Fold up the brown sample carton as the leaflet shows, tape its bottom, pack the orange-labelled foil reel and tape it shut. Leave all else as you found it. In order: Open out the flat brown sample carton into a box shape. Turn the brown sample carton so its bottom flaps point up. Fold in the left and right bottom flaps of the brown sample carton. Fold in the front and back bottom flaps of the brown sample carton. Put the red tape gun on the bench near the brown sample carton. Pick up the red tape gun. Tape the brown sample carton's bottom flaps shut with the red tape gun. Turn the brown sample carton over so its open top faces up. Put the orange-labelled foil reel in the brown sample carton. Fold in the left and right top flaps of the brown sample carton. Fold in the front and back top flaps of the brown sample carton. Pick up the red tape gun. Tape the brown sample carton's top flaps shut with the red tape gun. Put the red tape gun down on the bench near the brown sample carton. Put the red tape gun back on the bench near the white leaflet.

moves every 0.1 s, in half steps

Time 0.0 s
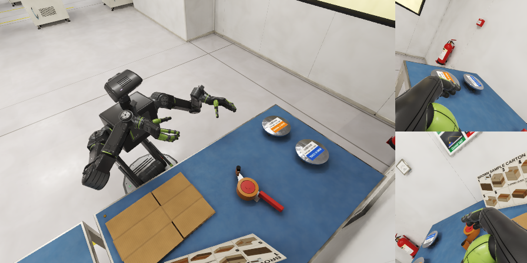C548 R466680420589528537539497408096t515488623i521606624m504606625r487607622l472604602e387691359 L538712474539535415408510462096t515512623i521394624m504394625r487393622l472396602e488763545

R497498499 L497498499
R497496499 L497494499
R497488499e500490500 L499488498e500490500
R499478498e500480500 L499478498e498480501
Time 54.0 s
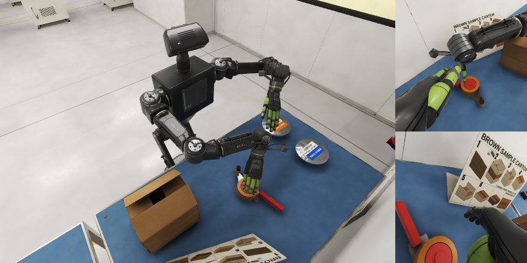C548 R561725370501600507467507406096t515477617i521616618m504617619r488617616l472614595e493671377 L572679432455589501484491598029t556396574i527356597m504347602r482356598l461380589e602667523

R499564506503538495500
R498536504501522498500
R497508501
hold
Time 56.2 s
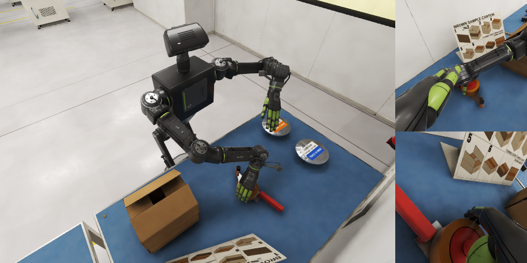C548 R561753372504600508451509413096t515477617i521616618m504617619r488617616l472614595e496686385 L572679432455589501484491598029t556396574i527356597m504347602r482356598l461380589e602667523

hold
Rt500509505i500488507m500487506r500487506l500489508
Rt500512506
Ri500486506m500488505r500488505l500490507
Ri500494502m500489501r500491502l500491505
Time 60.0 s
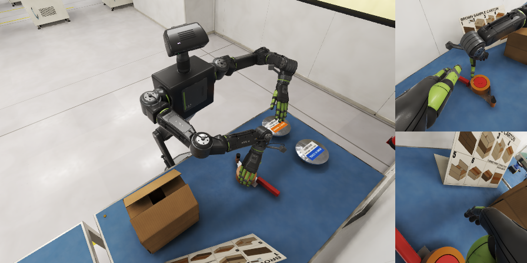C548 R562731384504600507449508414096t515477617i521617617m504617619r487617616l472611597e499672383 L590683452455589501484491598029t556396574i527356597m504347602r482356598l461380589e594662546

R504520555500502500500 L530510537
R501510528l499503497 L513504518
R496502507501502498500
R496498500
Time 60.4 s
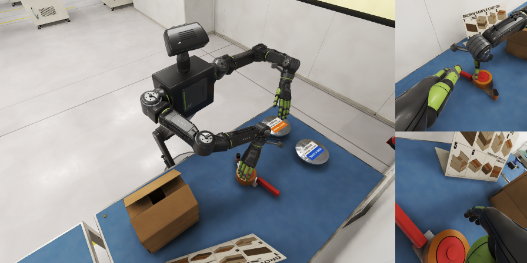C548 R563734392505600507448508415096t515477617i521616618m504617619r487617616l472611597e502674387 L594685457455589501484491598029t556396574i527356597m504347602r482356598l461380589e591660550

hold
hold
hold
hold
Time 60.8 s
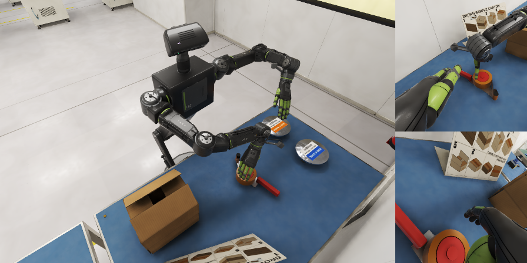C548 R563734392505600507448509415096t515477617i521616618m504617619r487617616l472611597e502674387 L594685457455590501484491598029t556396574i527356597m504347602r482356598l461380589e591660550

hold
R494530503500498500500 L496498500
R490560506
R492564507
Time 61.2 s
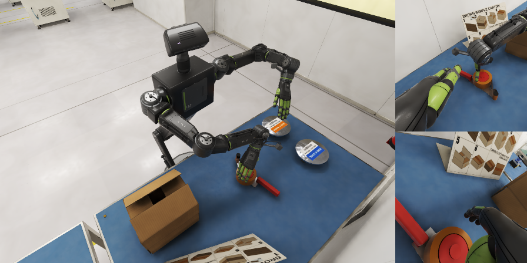C548 R563741392505600507449509415096t515477617i521616618m504617619r487617616l472611597e501678388 L594685457455590501484491598029t556396574i527356597m504347602r482356598l461380589e591660550

R495554504e503522515
R496546503
R496538500
R496522500
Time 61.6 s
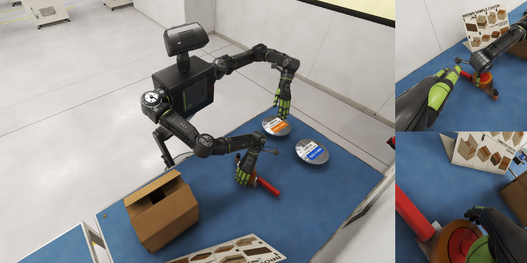C548 R562752393505600507449509415096t515477617i521616618m504617619r487617616l472611597e501683390 L594685457455590501484491598029t556396574i527356597m504347602r482356598l461380589e591660550

hold
R497498501
hold
Rt500505503i500495504m500494504r500493504l500492505
Rt500512506i500489507m500488506r500487506l500490507
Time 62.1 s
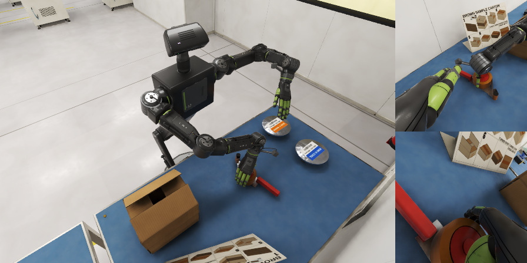C548 R562753393505600507449509415096t515477617i521616618m504617619r487617616l472611597e501684391 L594685457455590501484491598029t556396574i527356597m504347602r482356598l461380589e591660550

Ri500488507m500488506r500487505
Rt500513505i500484505m500488503r500489503l500495503
Rt500501500i500496501m500496500r500496501l500499500
Rt500516504i499494502m500500499l500501500
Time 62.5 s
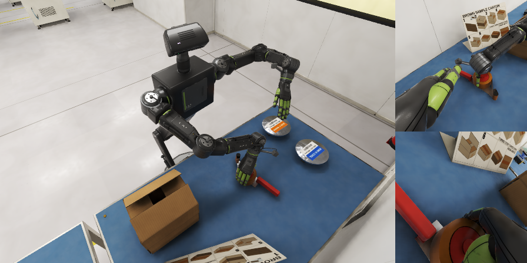C548 R562753393505600507449509415096t515483621i522606624m504605625r487603621l472600605e501684391 L594685457455590501484491598029t556396574i527356597m504347602r482356598l461380589e591660550

Rt501529506i499492503m500497501
Rt501538505i499484504m500493501
Rt500534504i499480505m500491501r500495501
Rm500491501
Rr501494501
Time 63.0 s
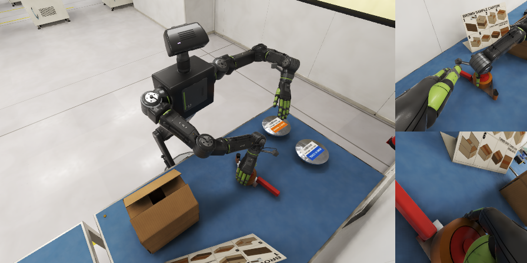C548 R562753393505600508449509415096t516487622i521607623m504606625r487603622l472601604e501684391 L594685457455589501484491598029t556396574i527356597m504347602r482356598l461380589e591660550

Ri499483505
hold
R496498498
R496490498t499533504i499478506
R496478498
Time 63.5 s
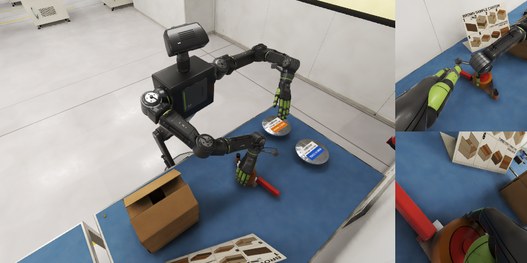C548 R562752393505600508449509415096t515487622i521610623m504606625r487603622l472601604e501683390 L594685457455590501484491598029t556396574i527356597m504347602r482356598l461380589e591660550

R498454499500496500500
R496434500500490500500
R491418500500482500500
R487416495500474500500
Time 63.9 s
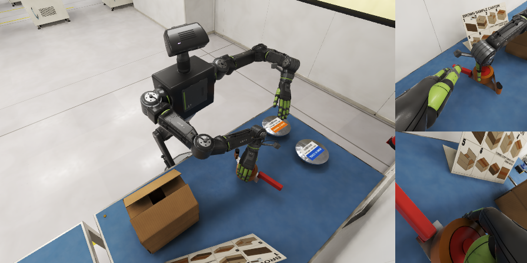C548 R562738393504600508458509410096t515487622i522609623m504606625r487603622l472601604e500677386 L594685457455590501484491598029t556396574i527356597m504347602r482356598l461380589e591660550

R479436489498466499500
R471460487500462500500e467454455
R467476485500458500500e463454455
R465482485500458500500
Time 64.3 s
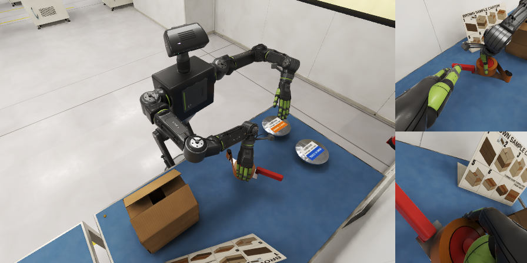C548 R555730389502600508487508401096t515487622i522609623m504606625r487603622l472601604e492668376 L594685457455589501484491598029t556396574i527356597m504347602r482356598l461380589e591660550

R465486485500460500500
R466488484500460500500
R466488484502458501500
R465488485502458501500t498533504i499480505
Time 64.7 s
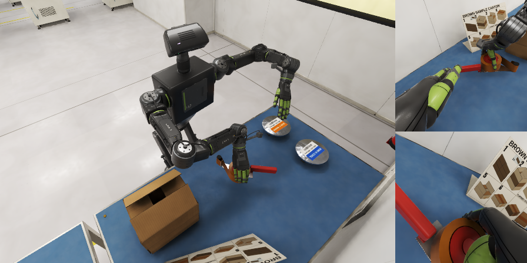C548 R548729386498600509518509402096t515487622i522609623m504606625r487603622l472601604e481665367 L594685457455589501484491598029t556396574i527356597m504347602r482356598l461380589e591660550

R465486485500458500500
R465486485500460500500
R469488486500466500500
R476490489501472498500i498483504r501494501
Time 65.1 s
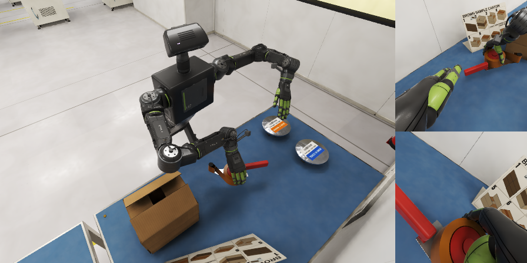C548 R542727383496600508545509411096t514487622i522607624m504606625r487603622l472601604e468662361 L594685457455590501484491598029t556396574i527356597m504347602r482356598l461380589e591660550

R485492494501484498500
R494496499500496500500
hold
hold
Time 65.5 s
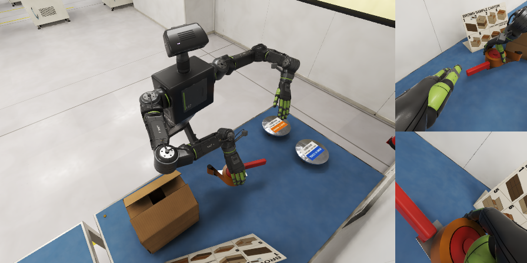C548 R541727382496600508549509413096t514487622i521606624m504606625r487603622l472601604e465662360 L594685457455589501484491598029t556396574i527356597m504347602r482356598l461380589e591660550

hold
B493500506
B481501515
B468501526
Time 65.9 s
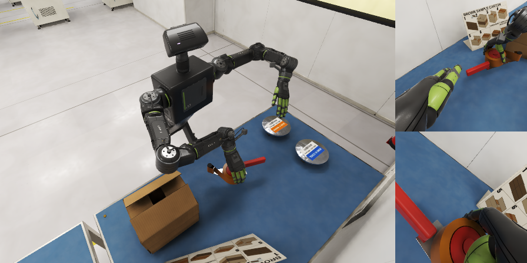C548 R541728387495600508551510415096t514487622i521606624m504606625r487603622l472601604e465662363 L592685463455589500481490598029t556396574i527356597m504347602r482356598l461380589e587660555

R491488511 B457501535
Rt500532504i499485504 B448501542
B442502547
B438501550
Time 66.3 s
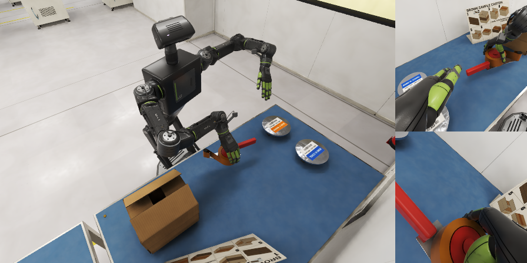C548 R536726416495600507562509422096t515487622i521607623m504606625r487603622l472601604e466662379 L577685499456590494468491594029t556396574i527356597m504347602r482356598l461380589e563659585

R499498494500500500500 B438501551
B442501548
R500498494 B446501544
B455501537
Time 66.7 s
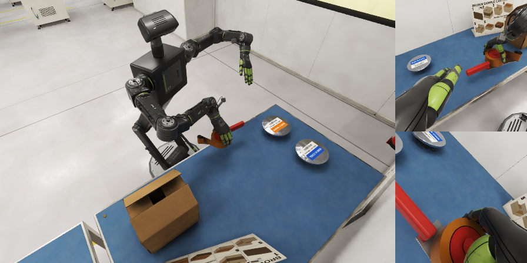C548 R528727444494600506573508432096t515487622i521607623m504606625r487603622l472601604e463662398 L556685531457590487455491589029t556396574i527356597m504347602r482356598l461380589e530660615

B465501529
B478500518
B490500508
hold
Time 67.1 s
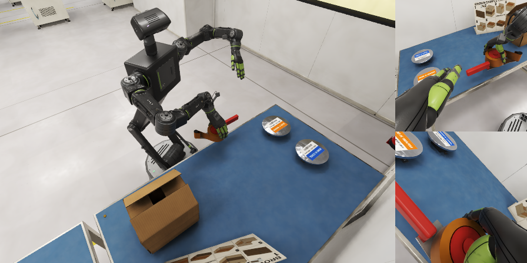C548 R524726453494600506576508436096t515487622i521607623m504606625r487603622l472601604e462662405 L548685542458590485451491586029t556396574i527356597m504347602r482356598l461380589e515660627

hold
hold
hold
Rt499531504m500490501r501493502
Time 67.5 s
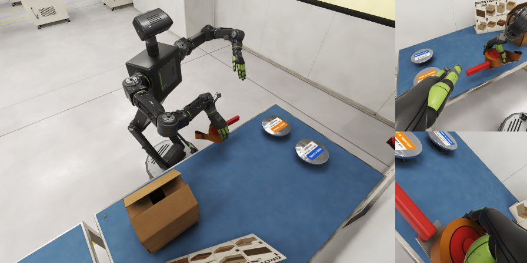C548 R525727452493600506576509435096t515487622i521607623m504606625r487603622l472601604e462662405 L550685541458589485451491587029t556396574i527356597m504347602r482356598l461380589e515660627

hold
hold
hold
L499498498
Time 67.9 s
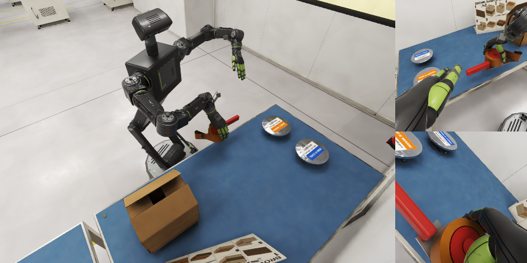C548 R525727452493600506576509435096t515487622i521607623m504606625r487603622l472601604e462662405 L549685541458589485451491587029t556396574i527356597m504347602r482356598l461380589e515660627

R497496500500498500500r501494501
R492496497500490500500
R486498491500478500500
R483500483500468500500
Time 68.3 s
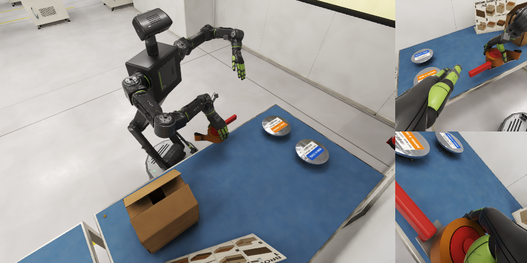C548 R524727452493600505581509442096t515487622i521607623m504606625r487603622l472601604e459662404 L549685541458590485451491587029t556396574i527356597m504347602r482356598l461380589e515660627

R481502482502462499500
R480502480502458499500
R479502482500456500500e452492473
R480502483500458500500e455488476
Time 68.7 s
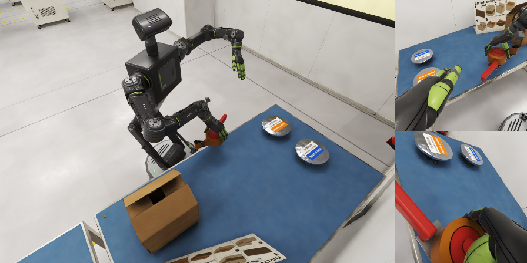C548 R520729447491600503596509474096t515487622i521607623m504606625r487603622l472601604e449661397 L549685541458590485451491587029t556396574i527356597m504347602r482356598l461380589e515660627

R480502483500458500500e459488480
R479502482500458500500
R479502482500460500500
R477502480500460500500
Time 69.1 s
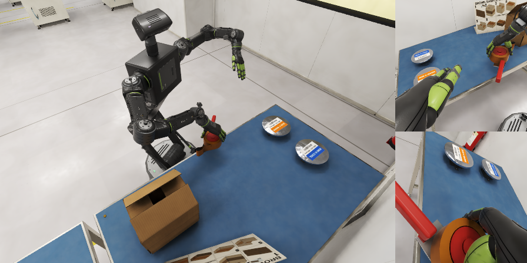C548 R516730444491600500600509502096t515487622i521607623m504606625r487603622l472601604e440659393 L549685541458589485451491587029t556396574i527356597m504347602r482356598l461380589e515660627

R477502480502458499500
R477502480502458499500
R479504479500458500500
R477506480500456500500e480488496 Le500502497
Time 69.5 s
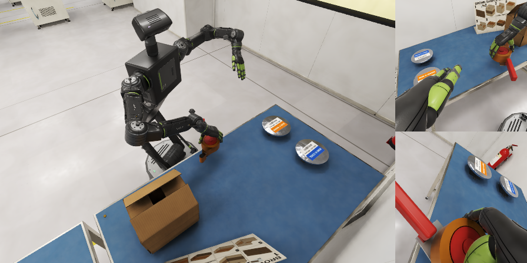C548 R511732439492600497593509537096t515487622i521607623m504606625r487603622l472601604e432658391 L549685541458590485451491587029t556396574i527356597m504347602r482356598l461380589e515660627

R475510477500456500500
R472518474500458500500
R468528472498458501500
R464544468500458500500
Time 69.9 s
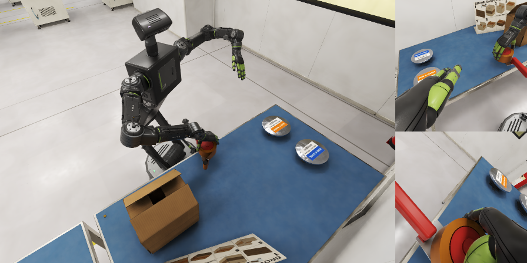C548 R506737434492600495579509561096t515487622i521607623m504606625r487603622l472601604e428659390 L549685541458590485451491587029t556396574i527356597m504347602r482356598l461380589e515660627

R460556463500462500500
R468556472499472498500
R481546485499484498500 L497498500
R492532494
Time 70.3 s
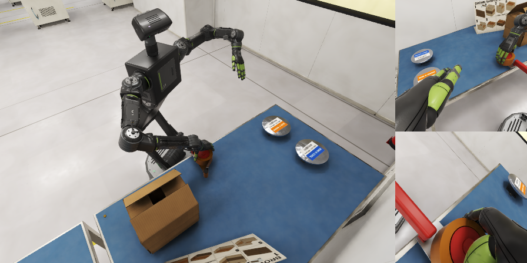C548 R500750428494600494564509576096t515487622i521607623m504606625r487603622l472601604e424666390 L549685541458590486451491587029t556396574i527356597m504347602r482356598l461380589e515660627

R497522500498498501500
R498510501t499530504i500485504r500494501
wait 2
R497498500t499523504i500488503m500492501r501495501
Rt500509502i500496501m500497500r500498500
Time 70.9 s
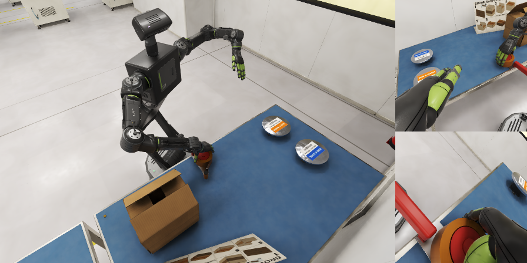C548 R500753428494600493564509577096t515487622i521606623m504606625r487603622l472601604e425668390 L549685541458590485451491587029t556396574i527356597m504347602r482356598l461380589e515660627

Rt500499500i500501500m500501500r500501500l500501499
Rt500497499i500504498m500503498r500503500l500503498
Rt500496498i500504497m500505497r500505499l500505497
Rt500490495i500514489m500511492r500512494l500512492
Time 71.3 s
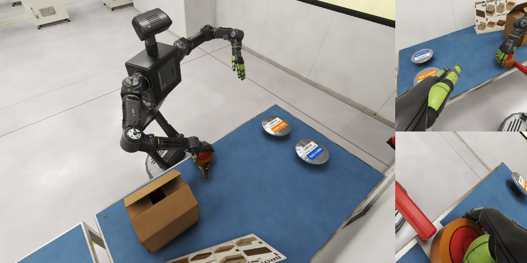C548 R500752428494600493564510577096t515481620i522611621m504611622r487607621l472605601e425668390 L549685541458590485451491587029t556396574i527356597m504347602r482356598l461380589e515660627

Rt502482487i500518487m500513491r501515490l499514489
Rt501485490i500511493m500511493
Rt502493495m500507496r500508494
Rt500501500r500505496l500504497
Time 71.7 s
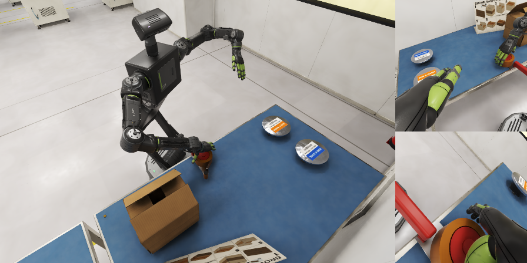C548 R500752428494600493564509577096t516466610i522625612m504623614r488621612l472615594e425668390 L549685541458590485451491587029t556396574i527356597m504347602r482356598l461380589e515660627

Rt499502501r500504498
Rt496502500l499504496
Rt499501500l499503497
hold
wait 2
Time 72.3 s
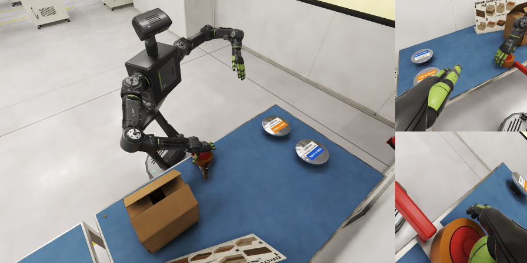C548 R500753428494600493564510577096t515469612i521624612m504624614r488625610l471621589e425668390 L549685541458590485451491587029t556396574i527356597m504347602r482356598l461380589e515660627

R499494498
R499472498e495482497
R497446503502500499500e488470495
R482440519506504492500
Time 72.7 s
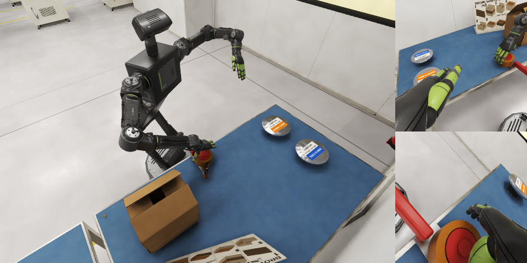C548 R500747428494600493564509577096t515469612i521624612m504624614r488625610l471621589e424665390 L549685541458590485451491587029t556396574i527356597m504347602r482356598l461380589e515660627

R465448536511510482500
R447472552517516474500
R436492564520518469500
R438504563522518470500
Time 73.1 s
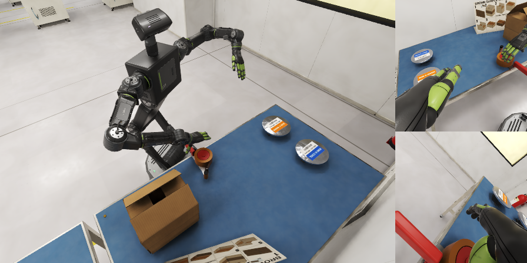C548 R490740439512599504571489569096t515469612i521624612m504624613r488625610l471621589e406664389 L549685541458590485451491587029t556396574i527356597m504347602r482356598l461380589e515660627

R445504556520516474500
R454504551517514477500
R465502539511510482500
R477500525508506488500
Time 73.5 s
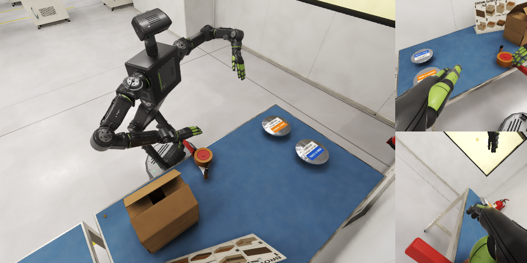C548 R481741450530594514574468559096t515469612i521624612m504624613r488625610l471621589e392668392 L549685541458590485451491587029t556396574i527356597m504347602r482356598l461380589e515660627

R482502519506504492500
R483502517506504492500
R483502517506504492500
R485500513503502495500
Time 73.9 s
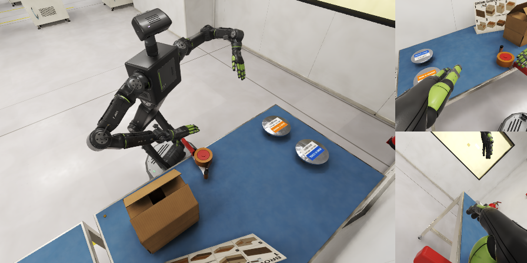C548 R478741454536591518574460554096t515469612i521624612m504624613r488625610l471621589e386673395 L549685541458590485451491587029t556396574i527356597m504347602r482356598l461380589e515660627

hold
hold
hold
R498500501
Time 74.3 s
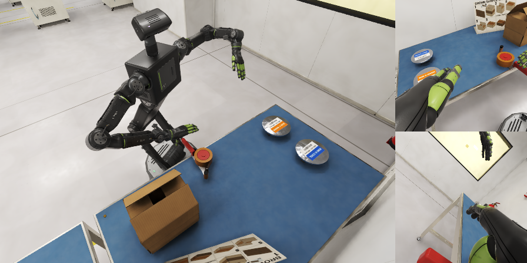C548 R477741454537591518574459554096t515469612i521624612m504624613r488625610l471621589e385673395 L549685541458590485451491587029t556396574i527356597m504347602r482356598l461380589e515660627

hold
hold
R497520497t500507505i500487509m500488508r500487509l501489510
R497544497t500512507
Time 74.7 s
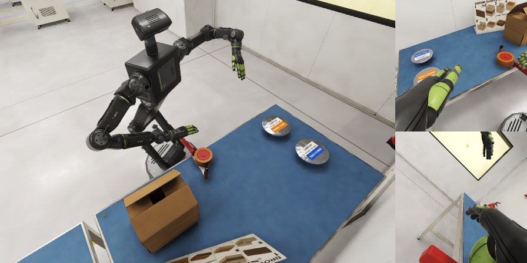C548 R477744454537591518574459554096t515472614i521619617m504619618r488619615l471616594e385674396 L549685541458590485451491587029t556396574i527356597m504347602r482356598l461380589e515660627

R500560500t500511507i500486509m500488508r500486509l501489509
R504564499t500507504i500486507m500488506r500486505l501490507
R510560502t500503502i500487504m500489504r500487503l501487508
R514552507t500503501i500488502m500489502r500488501l500490506
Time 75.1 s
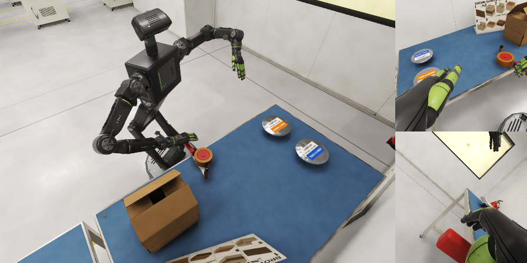C548 R479758455537591518574459554096t515482620i521601625m504604625r488602622l472601604e388684397 L549685541458590485451491587029t556396574i527356597m504347602r482356598l461380589e515660627

R515548508t500507503i500489500m500488500r500488500l500493504
R515546508t500511504i500488500m500488500r500488500l500491504
R514540507i500488500m500487500r500488500l500490503
R510532505t500508502i500493500m500494500r500495500l500491502
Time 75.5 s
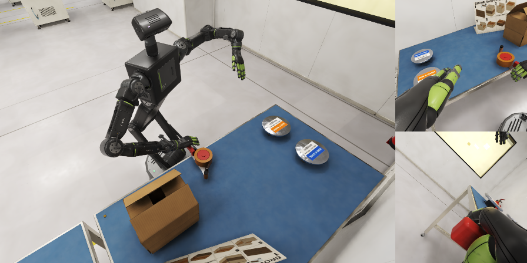C548 R482768456537591518574459554080t515492624i521586625m504589625r488587621l472589609e392693400 L549685541458590485451491587029t556396574i527356597m504347602r482356598l461380589e515660627

R504518502t500506501i500496500m500495500r500496500
Rt500513500m500496500l500499500
Rt500512500
Rt500511500
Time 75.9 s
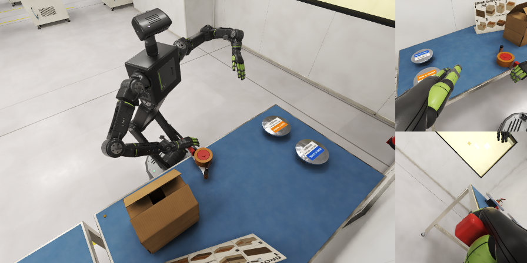C548 R483769457537591518574459554064t515506624i521584625m504585625r488585622l472587609e393695400 L549685541458590485451491587029t556396574i527356597m504347602r482356598l461380589e515660627

Rt500504500i500496500m500498500
Rt500503500i499500500m499500500
Ri500501500
Rm500501500
R500500500
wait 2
Rt509490500i500492500m500493500r500493500l500496500
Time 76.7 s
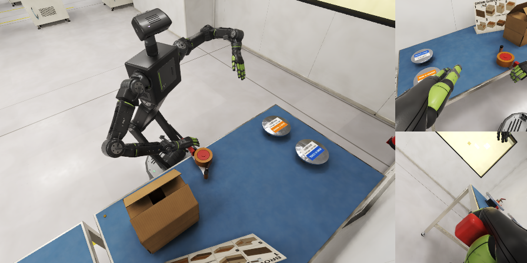C548 R483769457537591518574459554060t515509624i521584625m504584625r488585622l472587609e393695400 L549685541458590485451491587029t556396574i527356597m504347602r482356598l461380589e515660627

Rt512490500i501494502m499494502r498491501l498488502
Rt512491500i502487499m499488498r497487498l498488502
Rt512496499i502487498m500488497r498487498l499488501
R497500500t511498499i501487498m501488497r500488497l500488500
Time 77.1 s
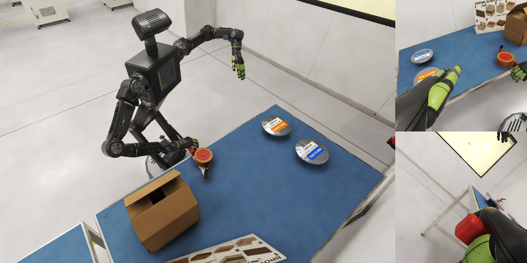C548 R483769457537591518574459554058t529499624i523571625m503572624r485571620l470574611e393695400 L549685541458590485451491587029t556396574i527356597m504347602r482356598l461380589e515660627

Rt511499498i500488497m501488496r502488496l501488499
Rt510500498i499488496m501489495r502489496l502489499
Rt510500498i499488496m501489495r502489495l504490498
Rt509500498i498489495m500489494r501489495l504490497
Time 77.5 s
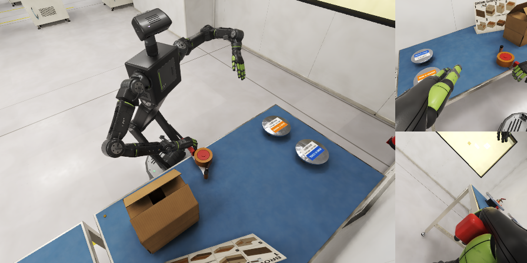C548 R483769457537591518574459554044t542498622i523556621m505558618r487557616l472560610e393695400 L549685541458590485451491587029t556396574i527356597m504347602r482356598l461380589e515660627

Rt509500497i498489494m500490493r501490494l504490497
Rt509501497i498489494m500490493r501490494l504490496
Rt508501497i499490493m501491492r501491493l504491496
Rt501510500i499490493m501492495r501492494l501496497
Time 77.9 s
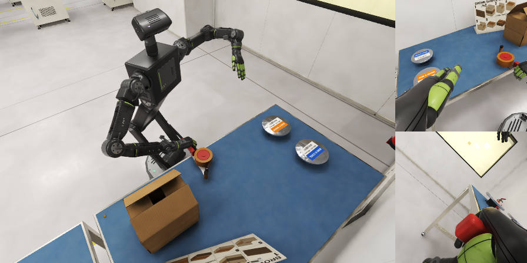C548 R483769457537591518574459554030t554499619i520542614m505546610r489544608l477547605e393695400 L549685541458590485451491587029t556396574i527356597m504347602r482356598l461380589e515660627

Rt504526499i499491493m500492492r502492492l504491495
Rt504521501i499492493m500492492r501492492l504492494
Rt501529495i499495494m500493491r501493492l504492494
Rt498531491m500493491r501493491l504492493
